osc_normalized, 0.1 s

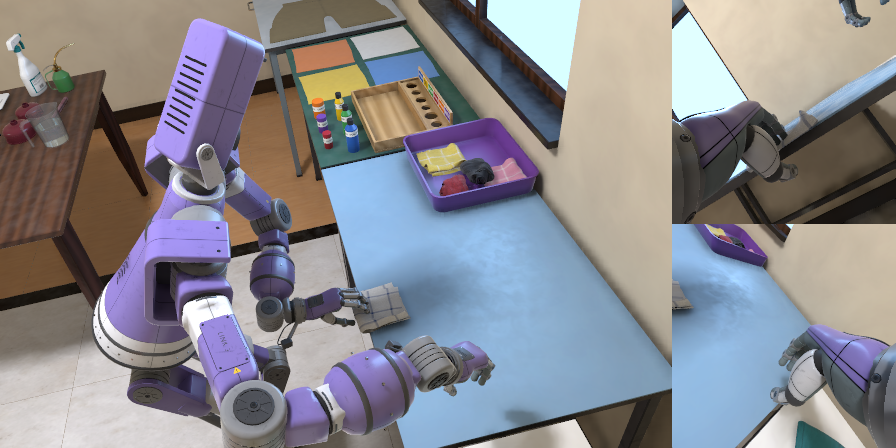R 506 -363 896, 3 1 -100, 87 50 3, 37, tips 15 21 124, 21 73 125, 4 73 125, -13 73 122. L 357 -28 753, 70 0 -71, -71 0 -70, 41, tips 15 -20 124, 21 -76 125, 4 -76 125, -12 -74 122. Base. Camera 274 -946 1876, 6 75 -66, 97 -19 -13

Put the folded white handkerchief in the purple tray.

[0.000, 0.000, 0.000, 0.000, 0.000, 0.000, 0.24, 0.000, 0.000, 0.000, 0.000, 0.000, 0.000, 0.000, 0.000, 0.000, 0.000, 0.000, 0.000, 0.009, -0.001, 0.003, -0.004, -0.024, 0.003, 0.30, 0.000, 0.000, 0.000, 0.000, 0.008, 0.002, 0.000, 0.012, 0.003, 0.000, 0.015, 0.000, 0.000, 0.000, 0.000]
